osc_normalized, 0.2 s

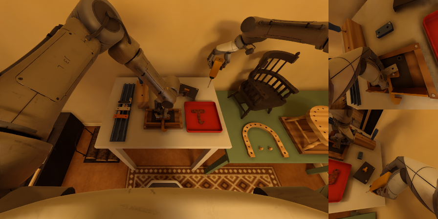R 739 -291 223, 4 -2 -100, 43 90 0, 36, tips 14 23 134, 24 75 135, 6 75 135, -11 75 131. L 535 9 34, -50 5 -86, -79 -42 44, 7, tips 17 -33 122, 18 -67 124, 7 -47 77, -11 -44 69. Base. Head 0 55. Camera 130 -3 680, 57 0 -82, 0 -100 0

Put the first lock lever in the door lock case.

[0.000, 0.000, 0.000, 0.000, 0.000, 0.000, 0.60, 0.000, 0.000, 0.000, 0.000, 0.000, 0.000, 0.000, 0.000, 0.000, 0.000, 0.000, 0.000, 0.000, 0.000, 0.000, 0.000, 0.000, 0.000, 1.00, 0.000, 0.000, 0.000, 0.001, 0.000, -0.007, 0.000, 0.000, -0.008, 0.000, -0.007, -0.017, 0.000, 0.000, 0.000, 0.000, 0.000]
